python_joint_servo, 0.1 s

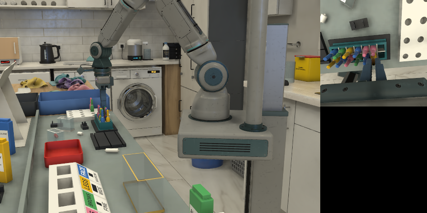R joints -6 27 -23 114 15 42 -50, 502 -99 90, 0 0 -100, 40 -92 0, 7. Torso joints 538. Base. Camera 110 1258 381, 11 -97 -21, -99 -11 -1
arm.servo_j([-0.113, 0.474, -0.407, 1.991, 0.267, 0.729, -0.867])
arm.gripper.move(0.007)
torso.move(0.538)
base.move(0.000, 0.000, 0.000)

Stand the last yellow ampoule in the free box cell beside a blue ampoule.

arm.servo_j([-0.110, 0.480, -0.403, 1.994, 0.270, 0.719, -0.870])
arm.gripper.move(0.006)
